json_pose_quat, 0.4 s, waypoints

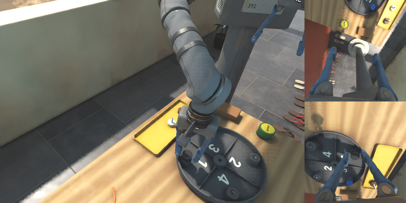R 677 -347 861, 0 0 -100, -37 -93 0, 40. L 411 -66 1101, 0 0 -100, -51 -86 0, 124. Camera 1055 -490 1397, -75 4 -66, -1 100 7
{"right": {"position": [0.677, -0.347, 0.861], "rotation": [0.000, 0.982, -0.188, 0.000], "gripper": 0.040}, "left": {"position": [0.411, -0.066, 1.101], "rotation": [0.001, 0.965, -0.263, 0.000], "gripper": 0.124}}

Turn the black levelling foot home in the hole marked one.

{"right": {"position": [0.676, -0.347, 0.861], "rotation": [0.000, 0.888, -0.460, 0.000], "gripper": 0.021}}
